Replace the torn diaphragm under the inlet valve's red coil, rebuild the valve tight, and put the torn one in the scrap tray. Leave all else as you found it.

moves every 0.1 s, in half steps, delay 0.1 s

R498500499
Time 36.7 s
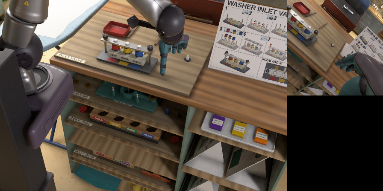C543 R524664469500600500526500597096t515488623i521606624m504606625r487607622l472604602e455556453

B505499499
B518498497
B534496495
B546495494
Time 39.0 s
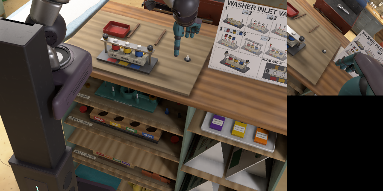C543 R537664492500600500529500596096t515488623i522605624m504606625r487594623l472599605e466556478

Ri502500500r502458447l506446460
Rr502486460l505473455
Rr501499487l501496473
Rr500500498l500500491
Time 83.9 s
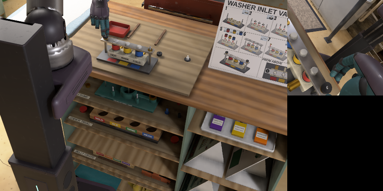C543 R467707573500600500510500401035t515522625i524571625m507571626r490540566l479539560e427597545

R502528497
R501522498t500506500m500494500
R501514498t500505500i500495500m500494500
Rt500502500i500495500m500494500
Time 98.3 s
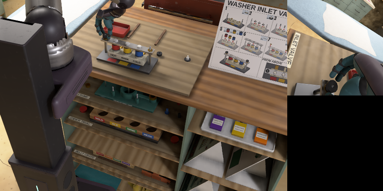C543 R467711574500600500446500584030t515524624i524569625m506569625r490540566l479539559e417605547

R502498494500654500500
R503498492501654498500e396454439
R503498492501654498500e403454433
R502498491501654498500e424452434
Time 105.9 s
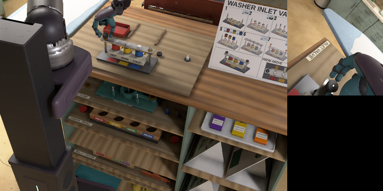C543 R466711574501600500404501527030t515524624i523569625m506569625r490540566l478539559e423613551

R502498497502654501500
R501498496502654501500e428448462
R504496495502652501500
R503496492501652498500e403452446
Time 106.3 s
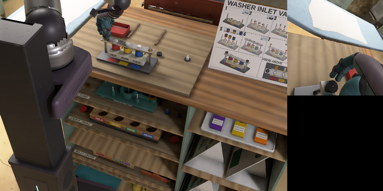C543 R467711574500600500455500589030t515524624i523569625m506569625r490540566l478539559e417605546

R503498492501652498500e396454439
R502498491501654498500e401456432
R502498491500654500500e424452434
R502498491500654500500e458446442
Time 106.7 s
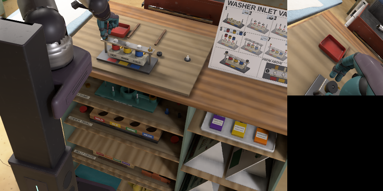C543 R467711574499600500544500590030t515524624i523569625m506569625r490540566l478539559e400595535

R502498494501654498500e491450461
R499498494500654497500
R496496495500654497500e526484502
R495496494498652499500
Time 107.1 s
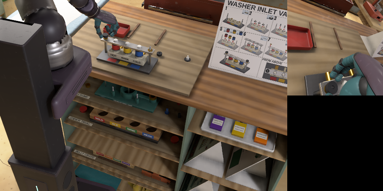C543 R468711574500600501593500537031t514523624i523569625m506569625r490540566l478539559e399589531

R493498492499652502500t501502500
R493500492498652503500
R492500494498652503500t501500500i500499500m500498500
R494500495498652503500i500496500m500495500
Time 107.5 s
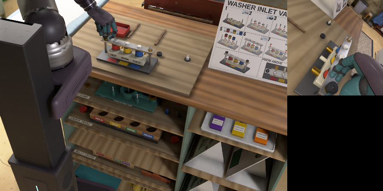C543 R468711573501600501585500448030t515524624i523569625m506569625r490540566l478539559e406594537

R494500498498652503500t500499500
R497498498498634503500i500496500m500495500
R498498499498608503500i500496500m500495500
R498498499500572503500i500496500m500495500
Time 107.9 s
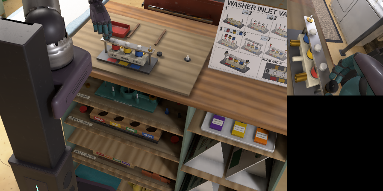C543 R467711573501600500533500406026t515523624i523565625m506563625r490540566l478539559e414601544

Ri500496500m500495500
Ri500496500m500500499
Ri500496500m500500499
R500498500499502502500t500505499i500499499m500496498
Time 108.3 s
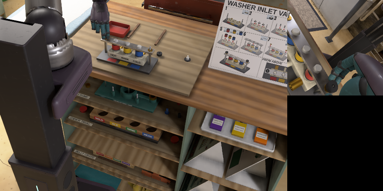C543 R467711573501600500510500401024t515523624i524561626m507563625r490540566l478539559e420603546

Rt500510498i499497498m499493498r500500498l501500498
Rt501516497i498494498m499490497r500500497
Rt501515496i498492497m499490496l501500497
R501498498i499491498m500490496r500500497
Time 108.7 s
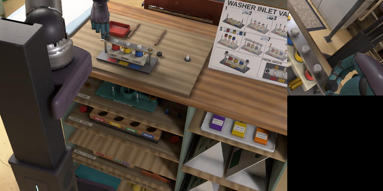C543 R467711573500600500510500400017t515529623i523561625m506561626r490540564l479540557e420603546

R501498498500484500500i499491497m500489496r500500497l501500498
R501498498500460500500l500500498
R501498498502426501500r500500497l500500498
R501498498503392500500
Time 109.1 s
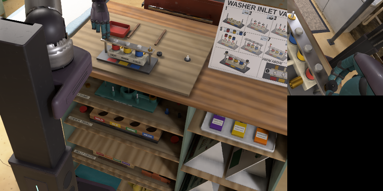C543 R467711573500600500526500403016t516529623i524560625m506560626r490540560l479540554e417602545

R501498498501368498500m499490496r500501497l500501498e429452455
R501498498501356498500
R500498500498350499500
R500498500498348499500t500514496m500491496r500501498l500501498
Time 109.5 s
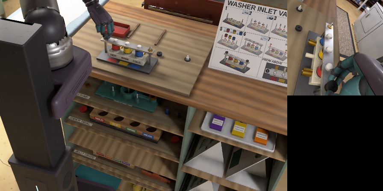C543 R467711573500600501583500445016t516528624i524559625m506559626r490541558l478541553e407594538

R500498500498348499500
R500498500498348499500
R498498499500348500500t500515496i499494498r499502499
R497498498500350500500
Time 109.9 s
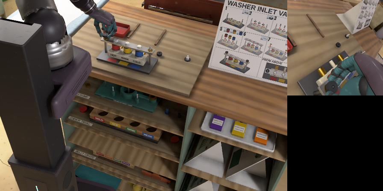C543 R468711574500600500597500524017t515527624i524558624m506558625r490542556l478541551e401589531

R495498496500350500500e468538509
R495498496500350500500
R496498495500350500500e518562550
R498498493502350501500
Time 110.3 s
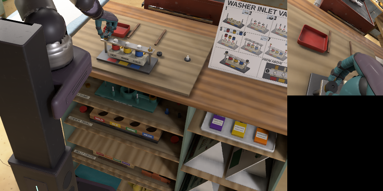C543 R467711574501600499549500587016t515527624i524558625m506558625r490543556l478541551e399595534

R498498493502350501500e579556565
R500498493500350503500
R500498493500350503500e595554557
R500498493500350503500
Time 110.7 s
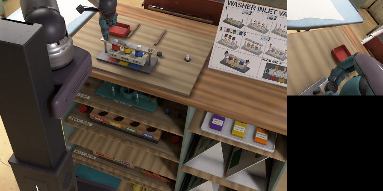C543 R467711574501600499480501598016t515527624i524559625m506559625r489543556l478541551e407601542

R503498492500350503500
R503498492500350503500e564558535
R505498494499352502500e546562529
R504498495499352502500e528562523
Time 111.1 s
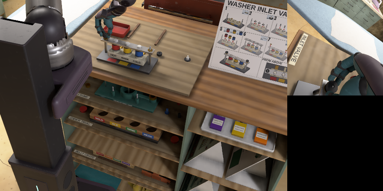C543 R466711574501600501415501552016t515528624i524559625m506559625r489543556l478541551e419609549

R504498495497352500500
R504498495497350500500
R504498495499350502500
R505498496499350502500
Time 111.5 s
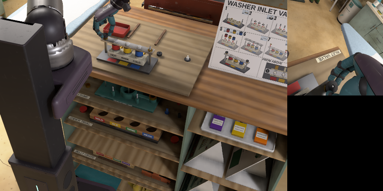C543 R466711573501600500403501474016t515528624i524559625m506559626r489543556l478541551e422617551

R504498498500352500500
R503500500498352499500e424538489
R503500500498352499500
R501498498498350499500
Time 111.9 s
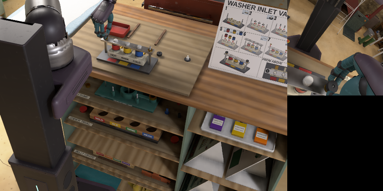C543 R467711573500600501461501408016t514528624i524559625m506559626r489543556l478541551e411624550

R500498500498350499500
R500498500498350499500
R500496500498366499500
R500494500498388499500
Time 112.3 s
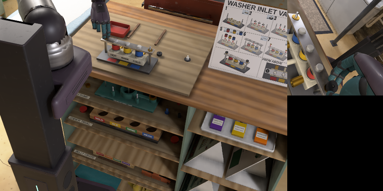C543 R467711573500600501531501405016t514528624i524559625m506559626r489543556l478541551e398624545

R500492500498418499500
R500492500500442500500
R500494497501466498500
hold
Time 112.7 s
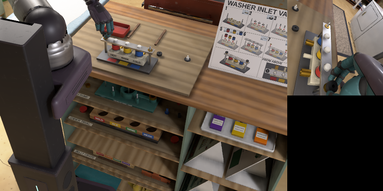C543 R467710573500600499571500429016t514528624i524559625m506560626r489543556l478541551e386621537

R500498497
hold
hold
R500482497502500501500
R498466499502502501500
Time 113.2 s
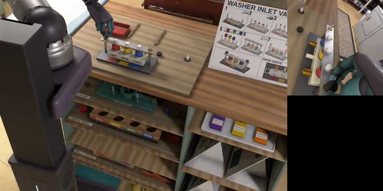C543 R467709573501600500573499431016t514528624i524559625m506559626r489543556l478541551e385621536

R500460500502518501500
R498466503500540500500
R500478507500558500500t502515496m500490495
R496488512500568500500
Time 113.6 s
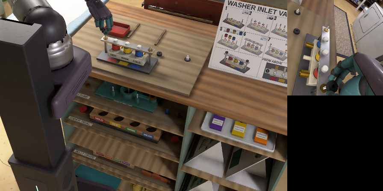C543 R466705574500600500567500426016t514528624i524559625m506560626r489543556l478541551e386619537

R494496518500570500500
R490502520500572500500
R487508528500584503500
R486512532500596503500
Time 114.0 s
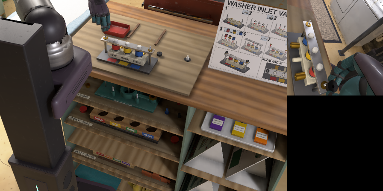C543 R465704577501600500536500407016t515528624i524559625m507559625r489543556l478541551e394621543

R486516532500594503500
R489518529499590502500
R488522531502596501500
R485528534502610501500e594498524
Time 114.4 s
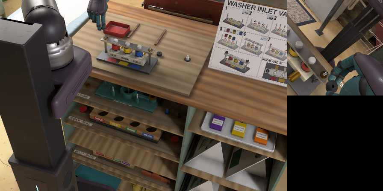C543 R463706582501600500481500402016t515528624i524559625m507559625r489543556l478541551e410625550

R484536538502628501500e595494520
R482542541500642503500
R480544545502650504500
R480546545503654502500
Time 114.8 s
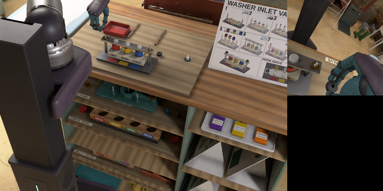C543 R460711588501600500430501429016t515528624i524559625m507559625r489543556l478541551e421624553

R478546546503656502500
R481546546502656501500
R481546546502656501500
R482548544502656501500
